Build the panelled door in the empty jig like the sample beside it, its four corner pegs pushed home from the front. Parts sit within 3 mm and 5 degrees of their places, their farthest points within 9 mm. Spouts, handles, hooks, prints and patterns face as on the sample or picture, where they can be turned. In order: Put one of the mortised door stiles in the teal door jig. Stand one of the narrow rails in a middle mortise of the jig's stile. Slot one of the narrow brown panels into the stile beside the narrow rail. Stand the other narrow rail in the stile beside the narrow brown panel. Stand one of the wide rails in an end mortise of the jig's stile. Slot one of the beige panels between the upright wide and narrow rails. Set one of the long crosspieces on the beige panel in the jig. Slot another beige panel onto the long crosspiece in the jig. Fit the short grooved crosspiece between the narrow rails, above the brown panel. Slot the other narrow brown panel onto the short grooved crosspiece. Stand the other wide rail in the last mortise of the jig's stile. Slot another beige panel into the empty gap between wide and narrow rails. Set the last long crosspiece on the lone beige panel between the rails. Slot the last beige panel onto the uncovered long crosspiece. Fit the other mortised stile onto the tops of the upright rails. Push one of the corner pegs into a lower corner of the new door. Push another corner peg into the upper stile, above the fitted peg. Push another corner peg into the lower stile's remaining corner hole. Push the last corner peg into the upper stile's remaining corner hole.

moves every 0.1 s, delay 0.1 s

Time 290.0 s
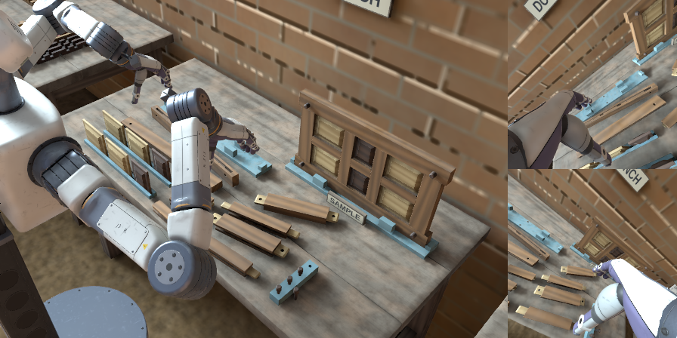C541 R481697479500600500571500570096t515488623i521606624m504606625r487607622l472604602e466687387 L422705559500600500429500430096t515512623i521394624m504394625r487393622l472396602e349666603

hold
R500498500 L500498500
R500493500e500493500 L500493500e500493500
R500485500e500486500 L500485500e500485500
R500478500e500478500 L500478500e500478500
R500472500e498468498 L500472500e500475500
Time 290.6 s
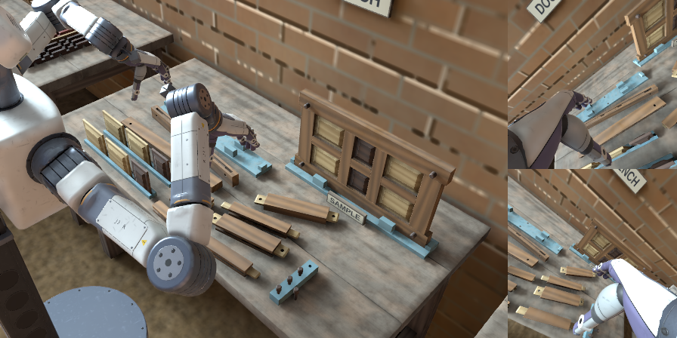C541 R481693479500600500571500570096t515488623i521606624m504606625r487607622l472604602e466684387 L422701559500600500429500430096t515512623i521394624m504394625r487393622l472396602e349664603

R500471500e498466498 L500471500e500474499
R500474500e499471499 L500474500e500475500
R500477500e500477500 L500477500e500476500
R500478500e501479501 L500478500e500477500
R500477500e500477500 L500477500e500477500
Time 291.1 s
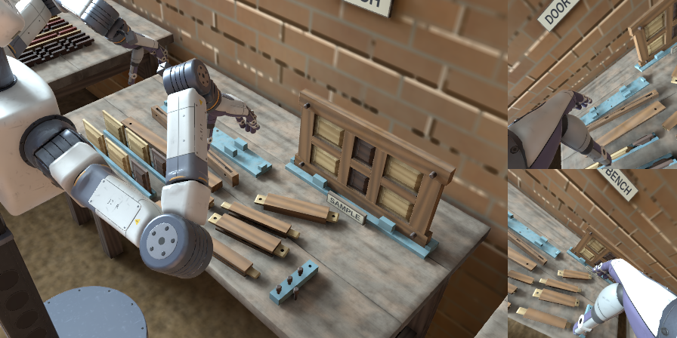C541 R481680478500600500571500570096t515488623i521606624m504606625r487607622l472604602e465670386 L422688559500600500429500430096t515512623i521394624m504394625r487393622l472396602e349651603

R500476500e500477500 L500477500e500477500
R500477500e500478500 L500477500e500477500
R500477500e501478501 L500477500e500477500
R500478500e500477500 L500478500e500477500
R500480500e501481501 L500480500e500479500
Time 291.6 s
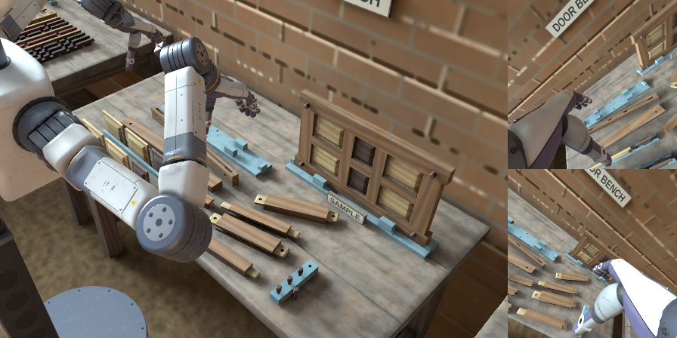C541 R481669478500600500571500570096t515488623i521606624m504606625r487607622l472604602e466659387 L422677559500600500429500430096t515512623i521394624m504394625r487393622l472396602e349640603

R500486500e503491503 L500485500e500482501
R500493500e503498504
hold
hold
hold
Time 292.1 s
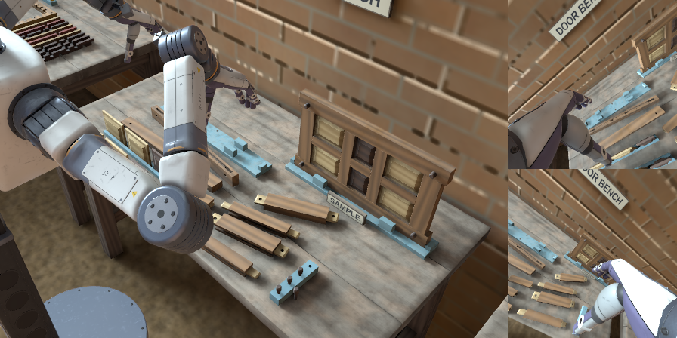C541 R481664478500600500571500570096t515488623i521606624m504606625r487607622l472604602e466654387 L422672559500600500429500430096t515512623i521394624m504394625r487393622l472396602e349633603

R500499500
hold
R501503501t500511501i500489501m500488500r500488500l500491504 L501503501499501500500t500489501i500511501m500512500r500512500l500509504
R502509502 L503509504498503499500
R505521505499499500500t500513501i500487500m500488500r500489500 L506521509496507498500t500487501i500513500m500512500r500511500
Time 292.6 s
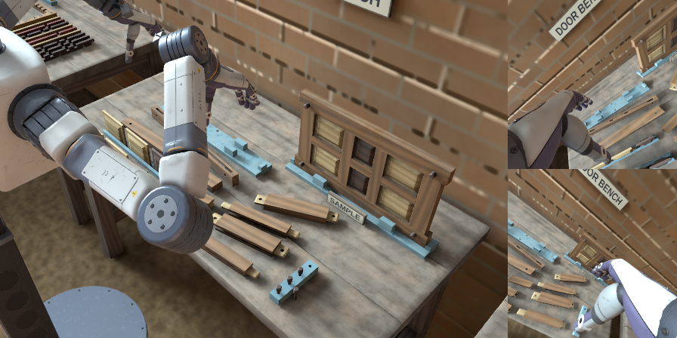C541 R481665479500600500571500570089t515494624i521598626m504599625r488599622l472599605e466654387 L423673559500600499428500430089t515506624i521402626m504401625r488400622l472401605e349633603

R508534508498499501500t500512500i500489500m500488500r500489500l501492503 L510534515494511496500t500488500i500511500m500512500r500512500l501508503
R511545511497499501500t500512500i500488500m500488500r500488500l501486503 L513545520492514495500t500488500i500512500m500512500r500512500l501514503
R512553513t500511500i500489500m500488500r500489500 L515551523490516495500t500489500i500512500m500512500r500512500
R513555513498499500500t500504500i500498500m500499500l500494501 L516553523490517494500t500489500i500510500m500510500r500510500l500507501e467540507
R513556513498498500500t501515498i500493499m500497499r500495500l500497500 L517554523490516494500i500503500m500502500r500506500l500504500
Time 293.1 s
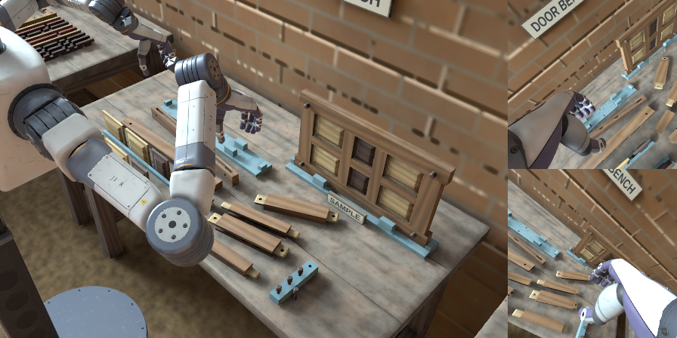C541 R485684483499600497570503571053t515512625i521580625m504581625r488582622l473583609e467665389 L428691566505599486415497447053t515488625i521421625m504420625r488419622l473417609e338649608

R514555512498497501500t500503500i500497500m500497500 L516554521492513495500t500499500i500503500m500504500r500504500l500504500
R514555512499497501500t500502500i500497500m500497500 L516555520494510496500t500499500i500503500m500502500
R514556512501496502500t499496500i500501500m500498500 L516556519496507496500t501487498i500509499m500506499
R514556512502494502500t500498500 L516556518t500499500i500501500m500501500e502525496
R514556512503493502500m500499500 L514556515500498499500t500502500i500498500
